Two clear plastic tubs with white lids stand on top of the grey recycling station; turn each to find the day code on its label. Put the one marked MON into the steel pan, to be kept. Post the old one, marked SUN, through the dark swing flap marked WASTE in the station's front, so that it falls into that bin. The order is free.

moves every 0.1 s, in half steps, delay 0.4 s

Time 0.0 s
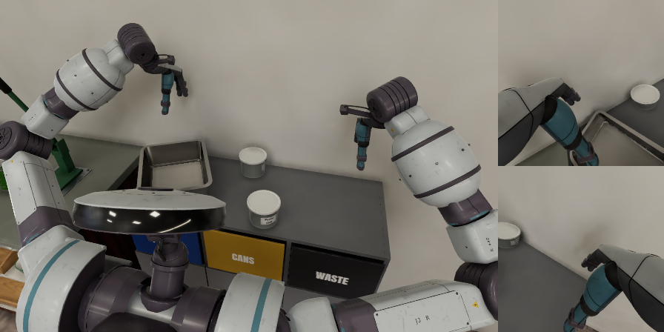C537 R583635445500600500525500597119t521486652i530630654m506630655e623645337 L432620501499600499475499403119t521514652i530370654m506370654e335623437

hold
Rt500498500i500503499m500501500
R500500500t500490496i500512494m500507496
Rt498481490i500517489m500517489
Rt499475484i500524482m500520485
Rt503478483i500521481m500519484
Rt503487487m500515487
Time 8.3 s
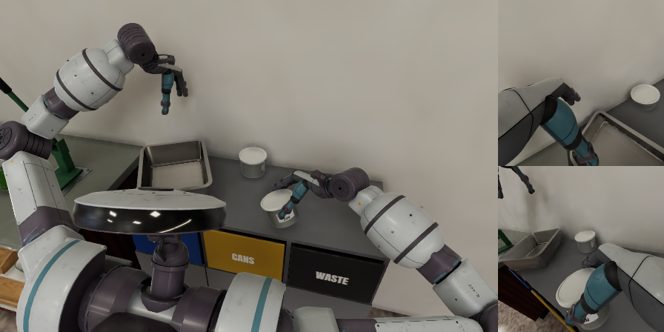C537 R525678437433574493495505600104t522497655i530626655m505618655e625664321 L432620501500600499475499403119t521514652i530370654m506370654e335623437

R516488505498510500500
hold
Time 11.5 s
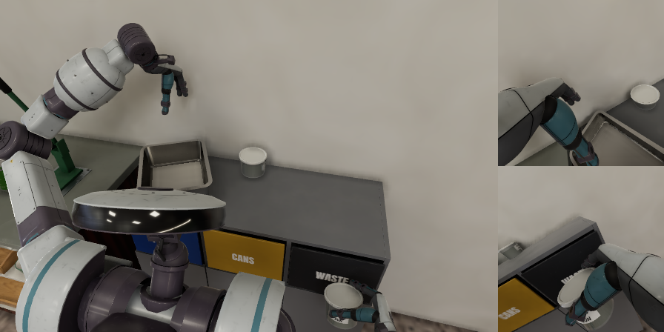C537 R571729379436550558568502573104t522498655i529625655m504619656e574669220 L433620501499600500475499403119t521514652i530370654m506370654e335623437

R492518545504518502500
R488512569504522502500
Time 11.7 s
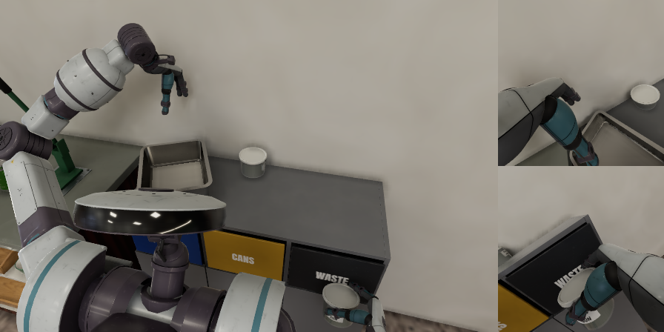C537 R571735383441547566575501566104t522499655i529625655m504619656e585662228 L433620501499600500475499403119t521514652i530370654m506370654e335624437

R488508587502522502500
R494506587502516500500t499513502i499496501m502488500e572516638
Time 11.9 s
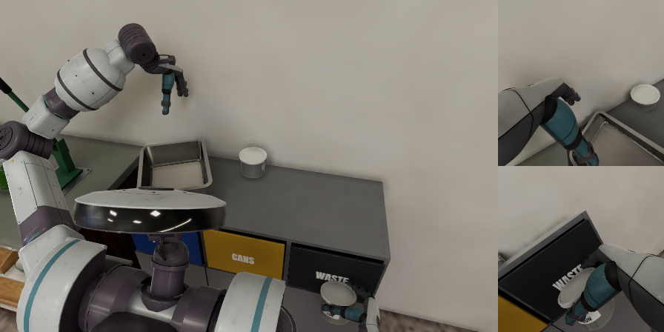C537 R570738387445545571579501561103t522498655i529625655m505619655e594657237 L433620501499600499475499403119t521514652i530370654m506370654e335623437

R499502580502510500500e560508629
R503500576502508500500e543510617
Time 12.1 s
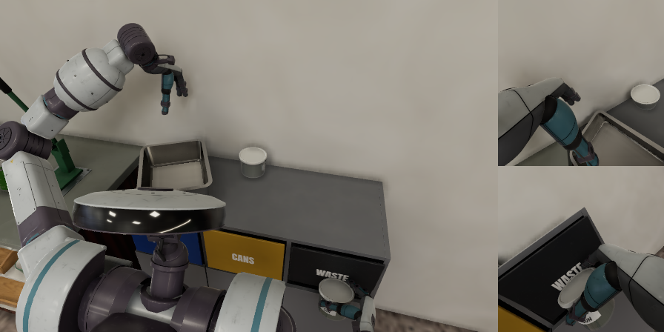C537 R570740392449543575583500556103t522498655i529625655m505618655e602657246 L432620501499600500475499403119t521514652i530370654m506370654e335623437

R503502576502506500500e531516598
R507500576502504500500
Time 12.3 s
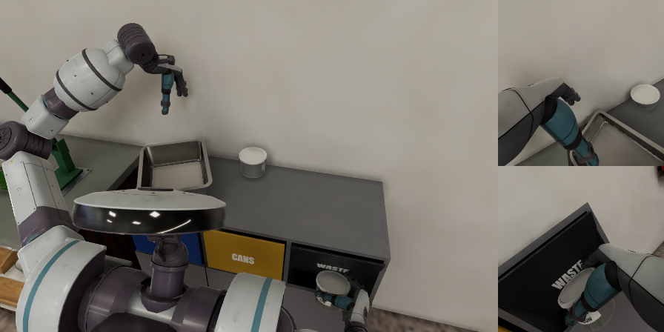C537 R569741401455541579587500549103t521498655i529625655m505618655e611659260 L433620501499600500475499403119t521514652i530370654m506370654e335623437

R510502567
R509502555500502500500
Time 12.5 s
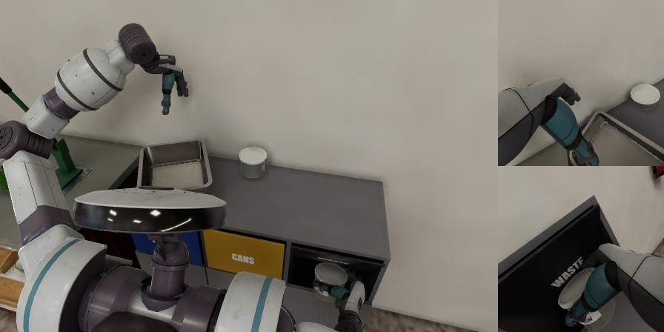C537 R569742409459541581589500545103t520498655i529625655m505619656e617659274 L433620501499600499475499403119t521514652i530370654m506370654e335623437

R508500539
R504498518
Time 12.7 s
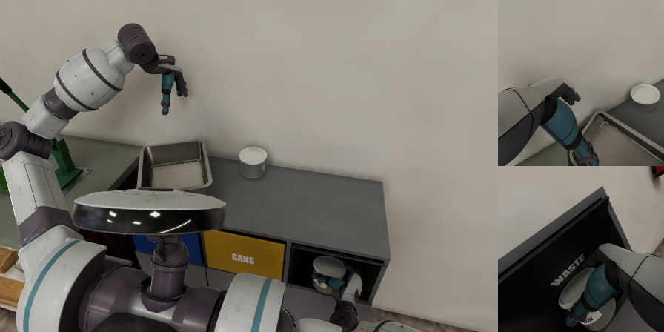C537 R570742417461540583590500543103t520498655i529624655m504619656e620661285 L432620501499600499475499403119t521514652i530370654m506370654e335623437

R500496504
hold
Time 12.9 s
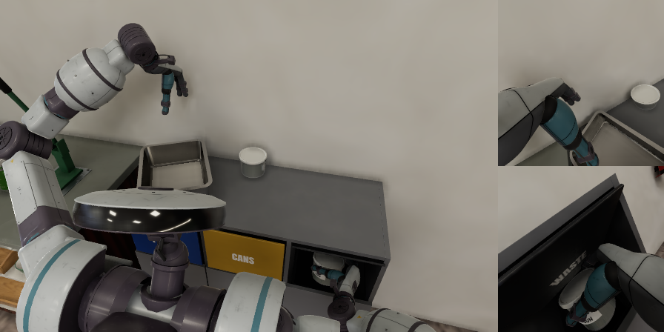C537 R571743425461540583591500542103t520498655i529624655m504619656e622663292 L433620501499600499475499403119t521514652i530370654m506370654e335623437

hold
hold
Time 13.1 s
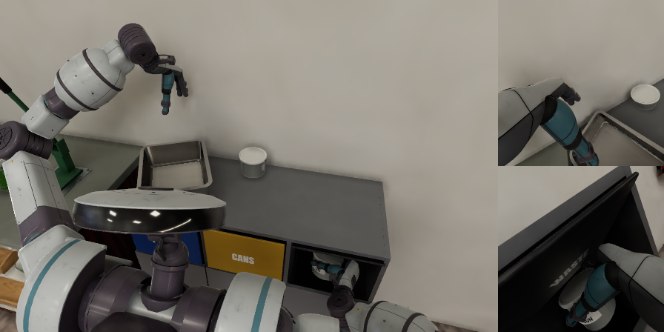C537 R572743429462540583591500542103t520498655i529624655m504619656e623664296 L433620501499600499475499403119t521514652i530370654m506370654e335623437

R500498500t501510502i499497501m502490500
R500500502t500504501i500499500m501496500
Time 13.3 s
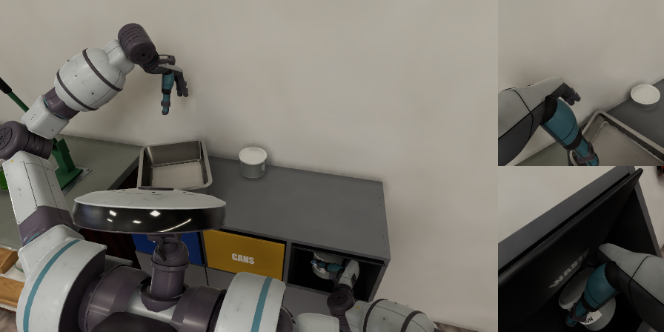C537 R572743430462540583591500542103t520498655i529624655m504619656e623664297 L433620501499600499475499403119t521514652i530370654m506370654e335623437

R500500504t500501500i500501500m500501500
R500500504t500501500
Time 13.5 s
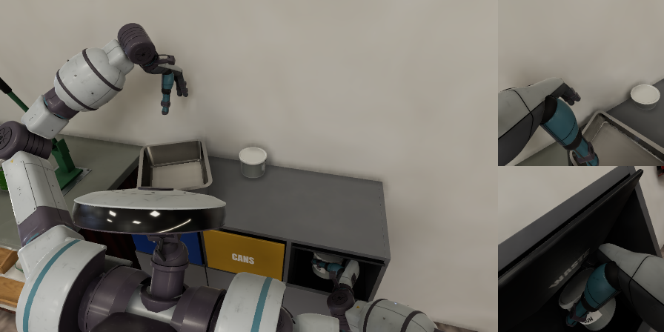C537 R572743430462540583591500542103t520498655i529624655m504619656e623664297 L433620501499600499475499403119t521514652i530370654m506370654e335623437

R502498502t501500500i500503499
Rt501499500i500504499m501500500
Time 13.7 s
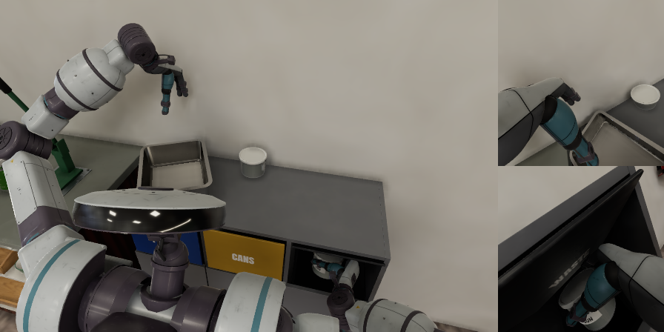C537 R572743430462540583591500542104t520498655i529625655m504619656e623664297 L433620501499600499475499403119t521514652i530370654m506370654e335623437

Rt502498500i500506498m501501500
Rt501492497i500512494m501508500
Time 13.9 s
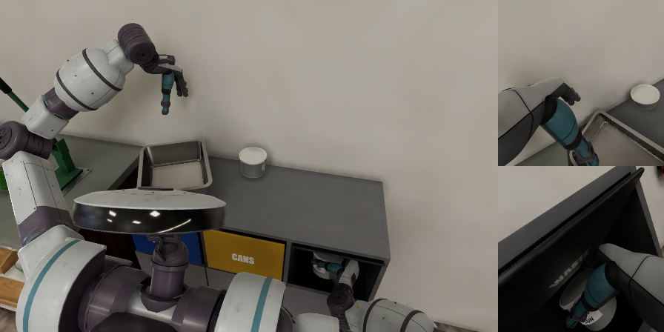C537 R572743431462540583591500542104t519497655i529623656m504620656e623664298 L433620501499600499475499403119t521514652i530370654m506370654e335623437

Rt501487494i501517490m501515496
Rt501483492i502520486m501516493 Lt500501500i500498499
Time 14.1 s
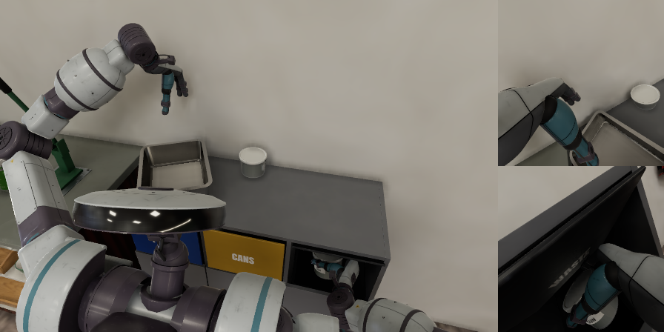C537 R572743431462540583591500542107t518496654i529623656m503622655e623664298 L433620501499600499475499403119t521514652i530370654m506370654e335623437

Rt501483491i502521483m501515491 Lt500509496i500489495m500494497
Rt500488494i502517486m500510494 Lt498518491i500480488m500486491
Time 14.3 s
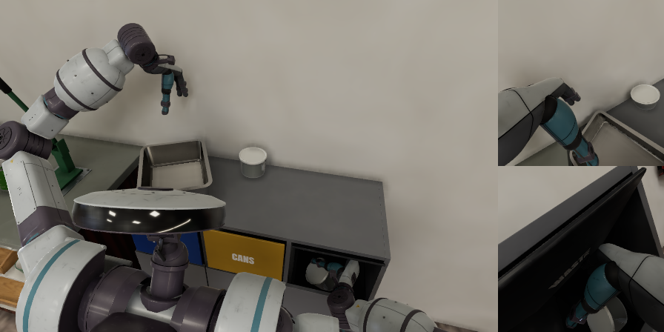C537 R572743431462540583591500542107t519496654i529625655m504621656e623664297 L432620501500600499475499403119t521514652i530370654m506370654e335623437

Rt498494497 Lt504527482i500475482m500475483
Rt500498499i501505497m500502499 Lt502522483i500479483m500475481
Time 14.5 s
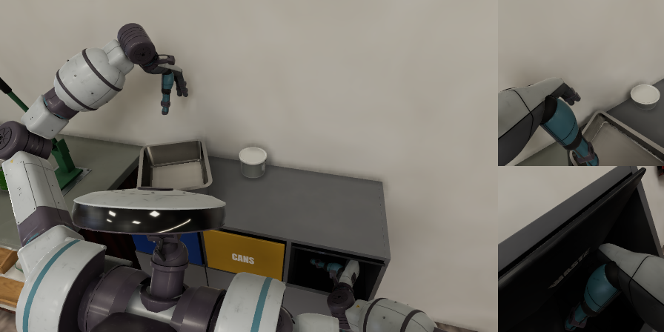C537 R572743431462540583591500542119t520490652i529632651m505628655e623664297 L433620501500600499475499403119t521514652i530370654m506370654e335623437

Ri500500501 Lt497514487i500490490m500484486
Ri500498504 Lt497509491i500495493m500493492
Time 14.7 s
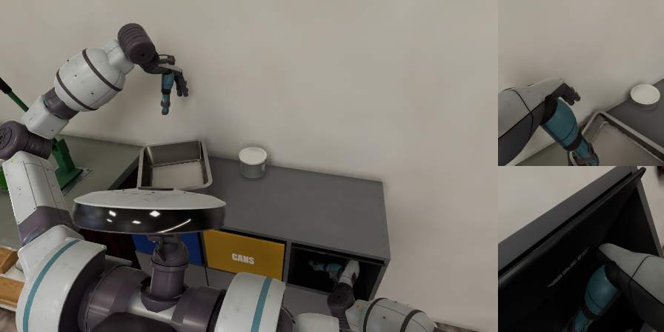C537 R572743431462540583591500542119t521479647i530646641m505638649e623664297 L433620501499600499475499403119t522515651i530368652m506369654e335623437

Ri500496506 Li500498497
Ri500494506 Lt501501499
